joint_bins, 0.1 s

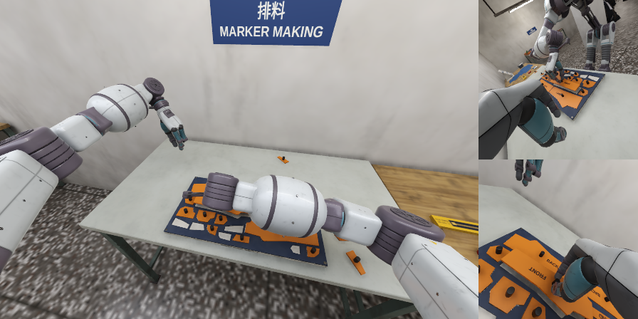R joints 88 17 -82 117 22 -99 84, 607 145 66, 7 0 -100, 100 5 7, 0, tips 21 43 153, 24 72 155, 9 55 82. L joints 103 46 -67 53 115 -107 -103, 786 423 175, -4 -6 -100, 43 90 -7, 13, tips 21 -35 154, 23 -81 155, 9 -54 92. Torso joints 437. Base. Camera 220 17 603, 76 15 -63, 20 -98 0

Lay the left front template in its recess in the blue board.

127 128 127 127 127 129 128 0 128 128 128 128 128 128 128 128 128 128 128 128 128 128 128 128 27 128 128 128 128 128 128 128 128 128 128 128 128 128
